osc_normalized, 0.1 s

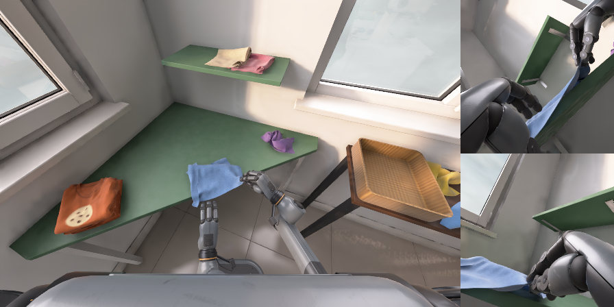R 461 -60 808, 45 76 -48, 54 20 82, 0, tips 14 45 124, 24 52 125, 6 53 126, -13 48 121. L 347 78 751, 88 15 -45, -47 7 -88, 62, tips 17 -8 124, 27 -85 125, 6 -86 125, -16 -86 121. Base. Head 0 50. Camera 127 0 1398, 64 0 -77, 0 -100 0

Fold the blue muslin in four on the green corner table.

[0.000, 0.000, 0.000, 0.000, 0.000, 0.000, 0.99, 0.000, 0.000, 0.000, 0.000, 0.000, 0.000, 0.000, 0.000, 0.000, 0.000, 0.000, 0.000, 0.022, -0.010, -0.013, 0.000, 0.000, 0.000, -0.28, 0.000, 0.000, 0.000, 0.000, 0.000, 0.000, 0.000, 0.000, 0.000, 0.000, 0.000, 0.000, 0.000, 0.000, 0.000, 0.000, 0.000]
